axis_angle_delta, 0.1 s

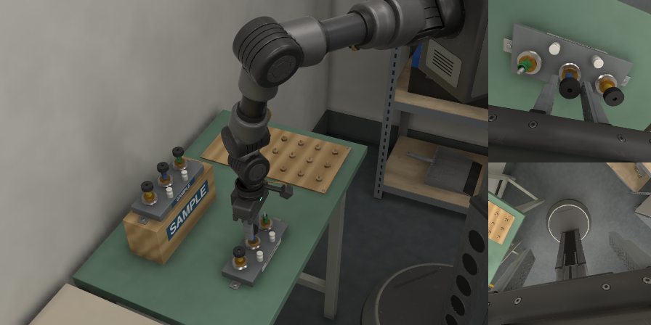R 306 -81 478, 0 0 -100, 0 -100 0, 110. L 56 656 75, 0 0 -100, -71 70 0, 34. Base. Camera -889 1000 1125, 72 -26 -64, -37 -93 -5

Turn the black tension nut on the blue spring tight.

right position: 0.0 0.0 0.0
left position: -0.1 0.0 0.1; rotation: 0.00 0.00 1.00 23.5; gripper: 2.0
base: 0.0 0.0 0.0
